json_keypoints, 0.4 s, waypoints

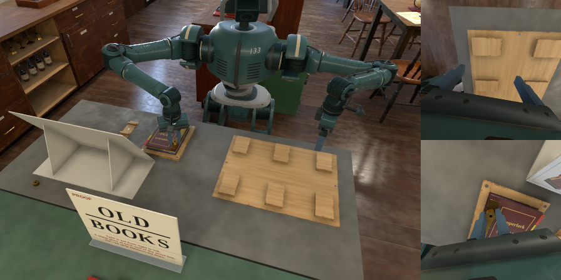R 373 -203 47, 0 0 -100, 47 -88 0, 21. L 330 349 139, -1 0 -100, 97 -26 -1, 110. Base. Camera 1170 125 820, -72 -16 -67, -23 97 1
{"right": {"points": [373.5, -202.5, 166.8, 363.7, -184.6, 46.8, 383.2, -220.8, 46.9]}, "left": {"points": [331.0, 348.8, 259.3, 392.2, 332.2, 138.5, 267.1, 366.0, 140.0]}, "base": [0.0, 0.0, 0.000]}

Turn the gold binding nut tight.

{"right": {"points": [373.1, -203.1, 166.3, 379.6, -187.6, 46.3, 366.4, -218.9, 46.4]}, "left": {"points": [331.3, 348.7, 259.3, 392.6, 331.7, 138.6, 267.6, 365.7, 139.9]}, "base": [-0.2, -0.3, 0.000]}
